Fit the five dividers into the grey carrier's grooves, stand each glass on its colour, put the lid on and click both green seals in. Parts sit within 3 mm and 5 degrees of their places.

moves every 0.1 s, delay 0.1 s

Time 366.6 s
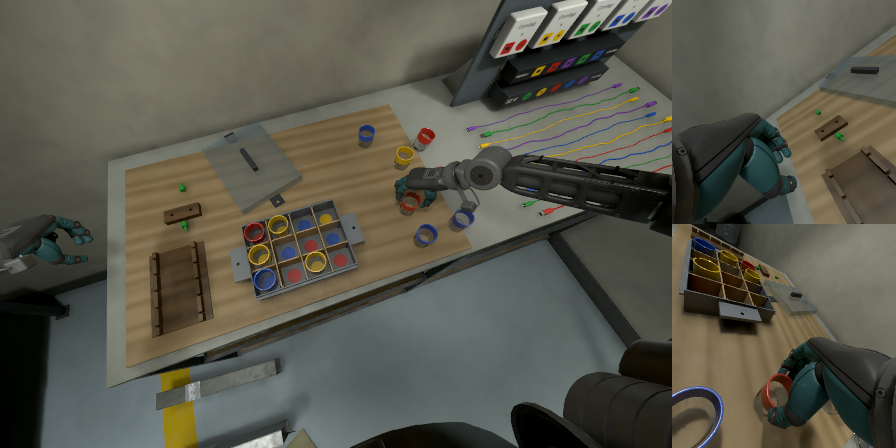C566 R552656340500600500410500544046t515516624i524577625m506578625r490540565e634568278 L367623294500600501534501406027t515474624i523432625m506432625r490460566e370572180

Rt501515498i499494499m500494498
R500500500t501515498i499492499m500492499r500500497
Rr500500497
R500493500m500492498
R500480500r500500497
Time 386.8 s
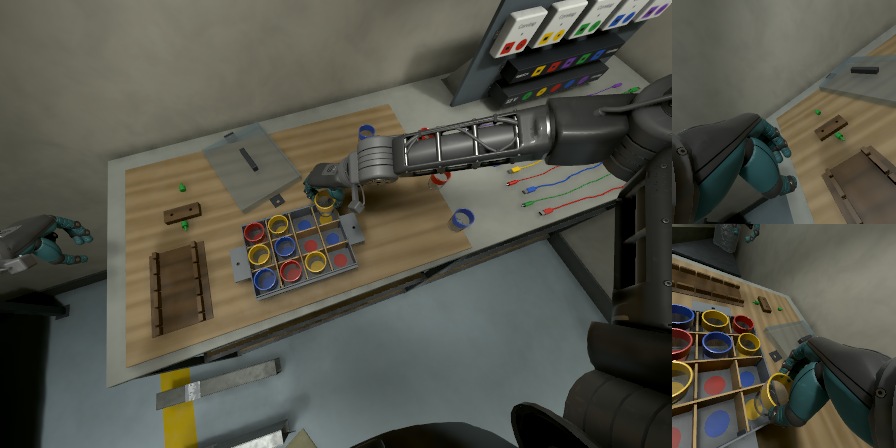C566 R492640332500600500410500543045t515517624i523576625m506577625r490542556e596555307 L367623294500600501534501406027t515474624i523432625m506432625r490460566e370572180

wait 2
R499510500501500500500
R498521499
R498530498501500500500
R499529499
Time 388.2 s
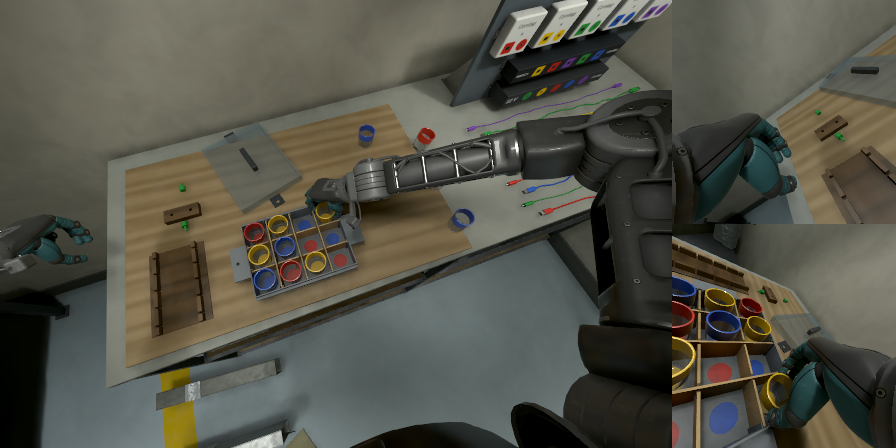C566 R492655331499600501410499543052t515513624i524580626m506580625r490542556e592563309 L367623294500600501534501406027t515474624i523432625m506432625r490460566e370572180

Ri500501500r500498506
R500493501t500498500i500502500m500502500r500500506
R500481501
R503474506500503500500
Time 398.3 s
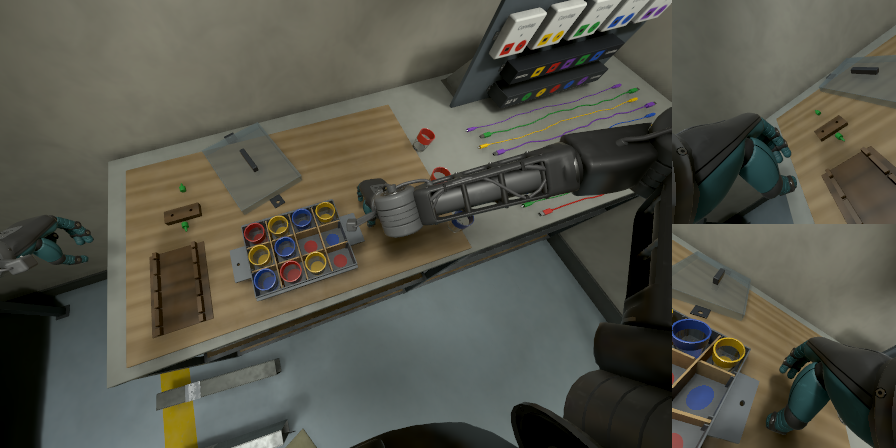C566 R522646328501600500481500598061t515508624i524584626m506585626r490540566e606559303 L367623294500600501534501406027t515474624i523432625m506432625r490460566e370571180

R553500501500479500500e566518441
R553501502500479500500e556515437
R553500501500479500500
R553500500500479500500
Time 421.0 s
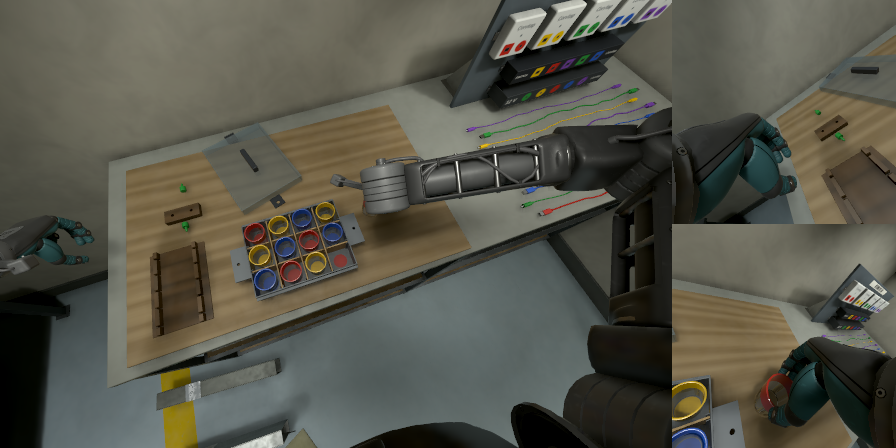C566 R522635328494600498544504590045t515516625i524576626m506576625r490543555e602564306 L367624294500600501534501406027t515474624i523432625m506432625r490460566e370572180

R465500452500500497500e450502516
R468502455501500497500e446499513 Le500502500
R471504459501500497500e446489509
R480510470e455486504
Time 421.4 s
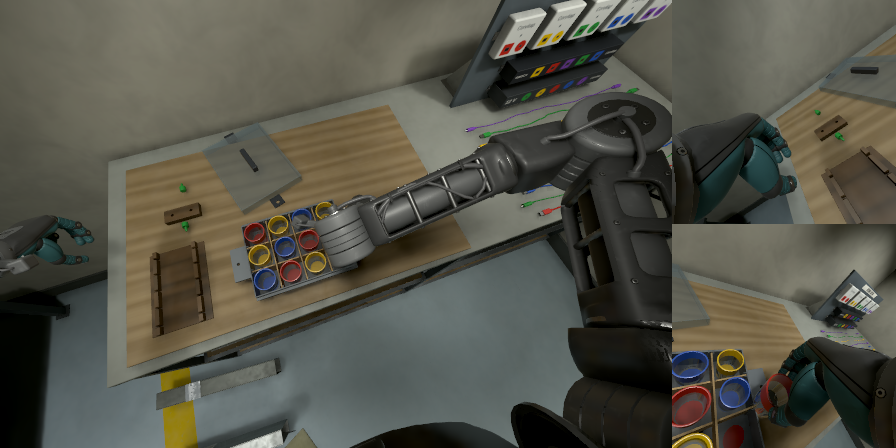C566 R507635307499600500544501590045t515516625i524576626m506576625r490543555e576564312 L367623294500600501534501406027t515474624i523432625m506432625r490460566e370573180

R488514483e469490501
R495516494
R499510499
R500503500
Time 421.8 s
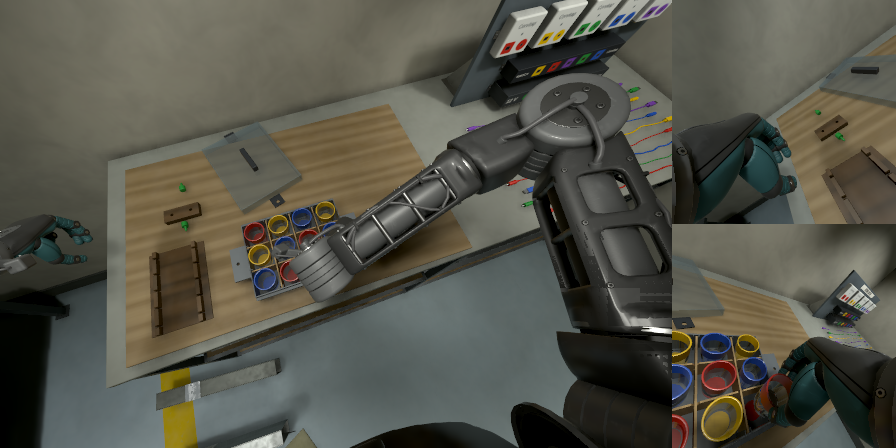C566 R503639300500600500544500590045t515516625i524576626m506576625r490543555e568561313 L367622294500600501534501406027t515474624i523432625m506432625r490460566e370572180

hold
hold
hold
R501510501
R502520503501500500500
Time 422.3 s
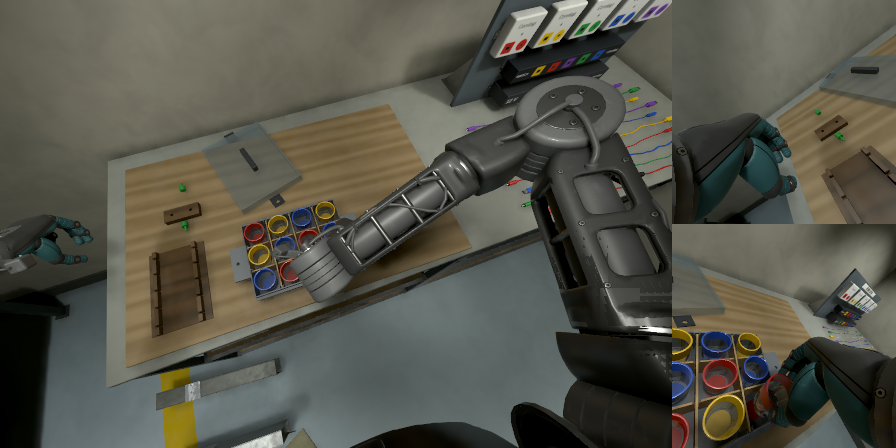C566 R503640300500600500544500590045t515516625i524576626m506576625r490543555e568562313 L367623294500600501534501406027t515474624i523432625m506432625r490460566e370572180

R502529502
R501529501
R500524500e494510500
R500517500t500512498i499494499m500494498
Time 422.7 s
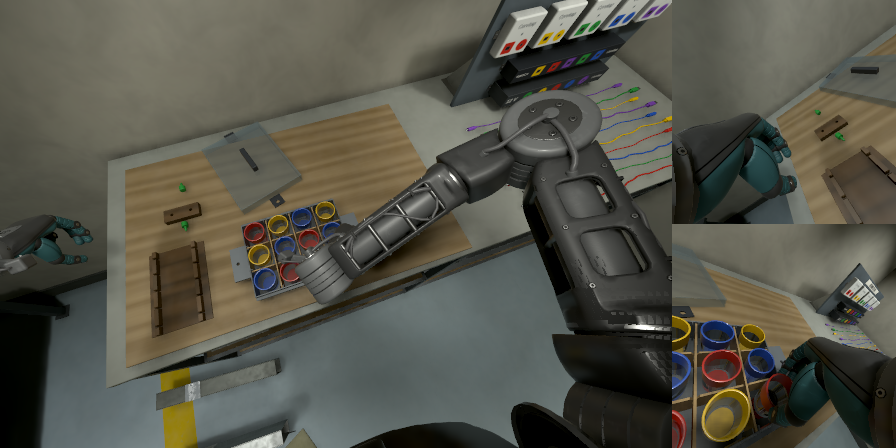C566 R503650301500600501544500590045t515516625i524576626m506576626r490543555e567567313 L367623294500600501534501406027t515474624i523432625m506432625r490460566e370572180

R499509501t500504500i500498500m500498500
Rt500499500i500501500m500501500
R500500500t500497500i500503500m500503500
Rt500495500i500505500m500505500
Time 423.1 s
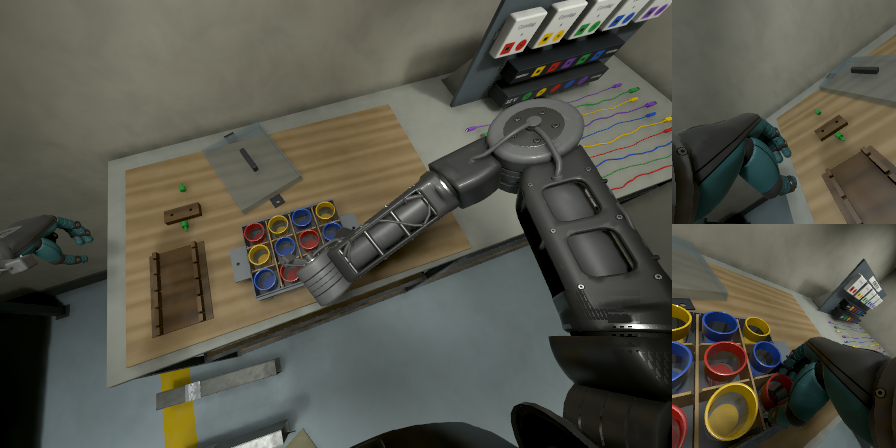C566 R503655301500600501544499590048t514514625i524577626m506577626r490543555e565569313 L367623294500600501534501406027t515474624i523432625m506432625r490460566e370572180

Rt501495500i500506500m500507500r500498505
Rt501497500i500504500r500499505
Rt500499500m500504500r500499506
R500494500m500501500r500499505
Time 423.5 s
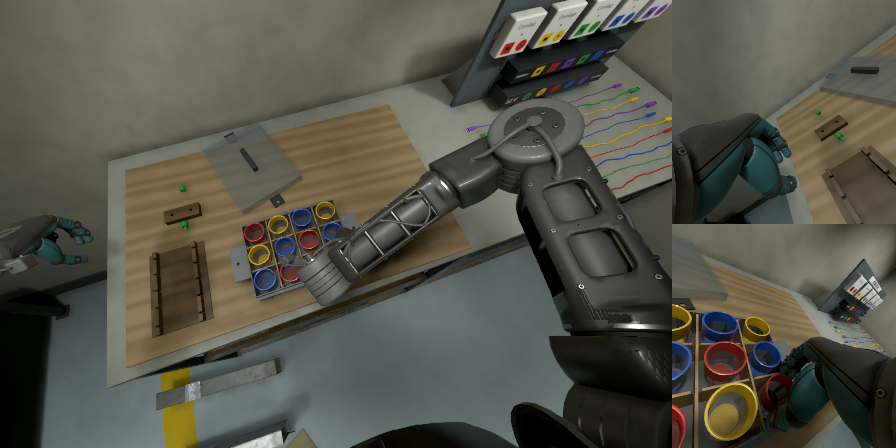C566 R503655301500600501544500590058t515510625i524583626m506584625r490542560e565569313 L367623294500600501534501406027t515474624i523432625m506432625r490460566e370572180

R500483500m500499500r500499505
R500480500
R500487500
R501496500499500499500
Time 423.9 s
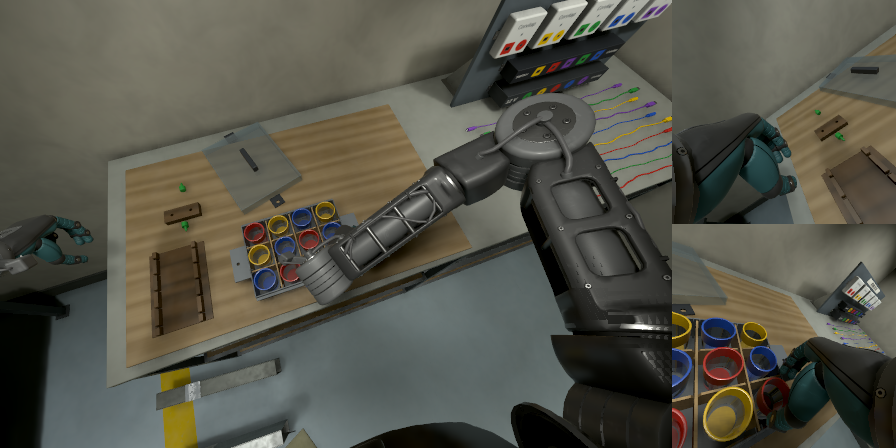C566 R503650301500600501544500590058t515510625i524583626m506584625r490540565e567567313 L367623294500600501534501406027t515474624i523432625m506432625r490460566e370572180

hold
R500500500
hold
hold
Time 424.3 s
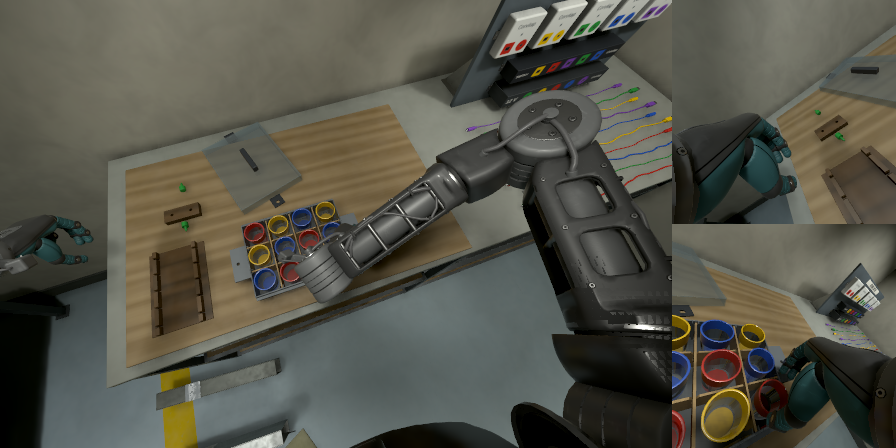C566 R503649301500600500544500590058t515510625i524583626m506584625r490540566e567566313 L367623294500600501534501406027t515474624i523432625m506432625r490460566e370572180

hold
R500506500
R499512500t500505500i500495500m500495500
R499516500
R499514500i500495500m500495500
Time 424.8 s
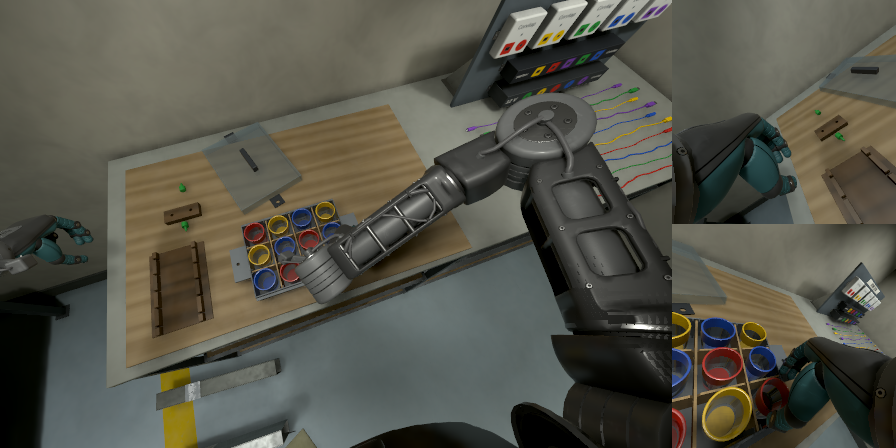C566 R503651301501600500544500590056t515511625i524582626m506582625r490540566e566568313 L367623294500600501534501406027t515474624i523432625m506432625r490460566e370572180

R500509500t500504500i500495500m500495500
Rt500504500i500494500m500495500
Rt500501500i500499500m500499500
Rt501506499i500498499m500498499r500500499
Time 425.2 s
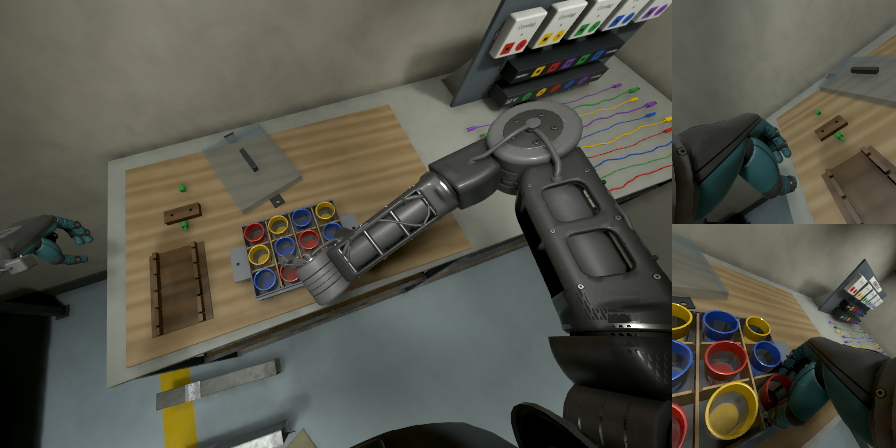C566 R503655301501600500544500590047t515514625i524576626m506577626r490540566e566570313 L367623294500600501534501406027t515474624i523432625m506432625r490460566e370572180

Rt501512498i499495499m500496498r500500497
Rt501515498i499493499m500494498
R500499500r500500497
R499497500t501515498i499491499m500492499r500500497e498496500
R499494500e498494500
R499495500r500500497
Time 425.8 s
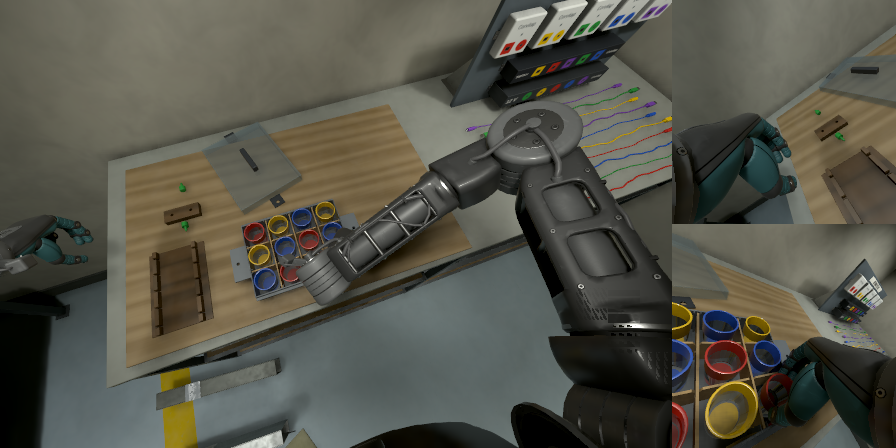C566 R503655301501600500544500590045t515516624i524576625m506576625r490541561e565570313 L367623294500600501534501406027t515474624i523432625m506432625r490460566e370572180

hold
Rr500501497
hold
hold
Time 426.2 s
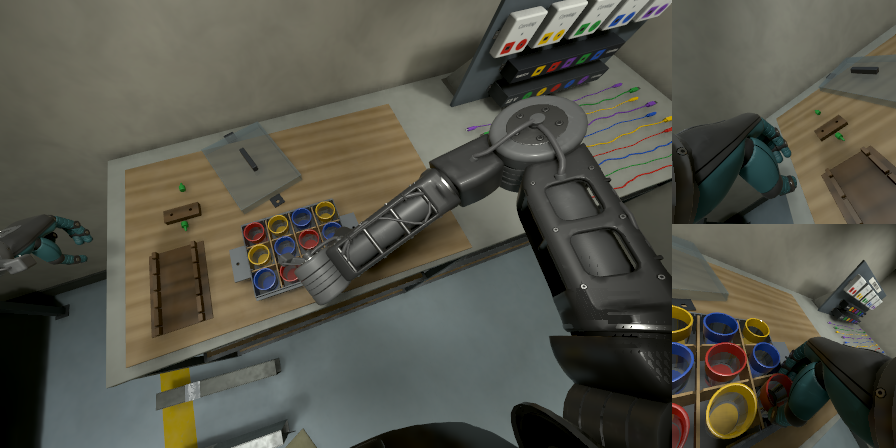C566 R503653301501600500544500590045t515516624i523576625m506576625r490541558e565568313 L367623294500600501534501406027t515474624i523432625m506432625r490460566e370572180

R501502500t500515498i500492499r500501499
R501503501t500511498i500494499m500495498
R501504501501500499500t500504500i500498500m500498500
Rt501499500i499501500m500501500r500499501
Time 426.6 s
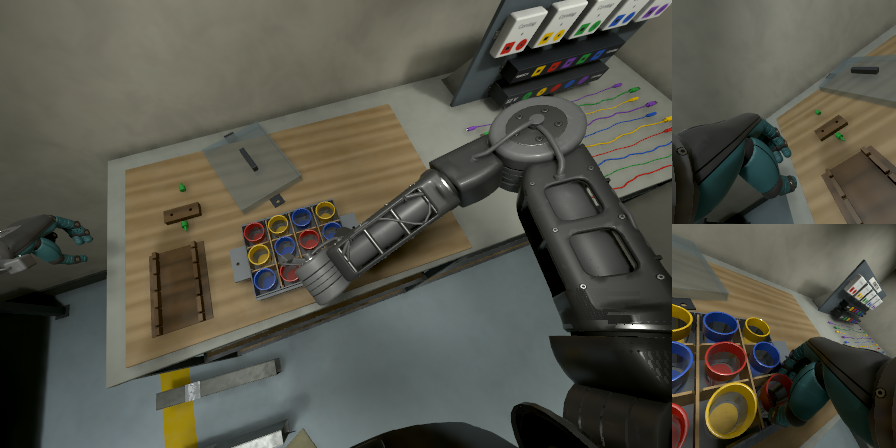C566 R503654301501600500544500590045t515516624i524576626m506576625r490542556e565569313 L367623294500600501534501406027t515474624i523432625m506432625r490460566e370572180

Rt501497500i499504500m500503500
Rt500496500i500505500m500505500
Rt500495500i500506500m500506500r500499504
Rt500497500i500504500m500504500r500499506
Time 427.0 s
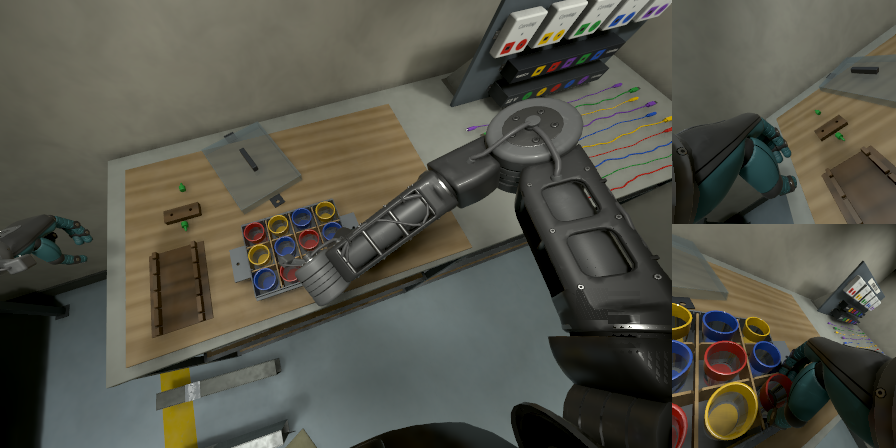C566 R503654301501600501544499590052t515513625i523579626m506579625r490541557e565569313 L367623294500600501534501406027t515474624i523432625m506432625r490460566e370572180

Rt500499500r500499506
R500495500t500501500r500500504
R500486500r500500503
R500480500
